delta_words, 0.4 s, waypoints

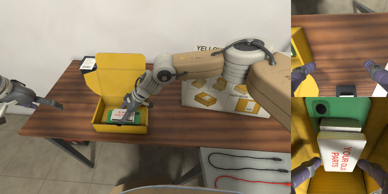R -109 498 322, -55 84 1, -4 -1 -100, 60, tips 0 -39 146, 0 38 146. L -351 369 265, 3 94 33, -100 2 6, 80, tips 0 49 146, 0 -48 147. Base. Camera 1407, 0 76 65, 100 0 0

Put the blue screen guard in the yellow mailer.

R up 7 open 6t500496500i500503500 L right 0 tipaway 0 open 1t500499500i500500500 B500500500
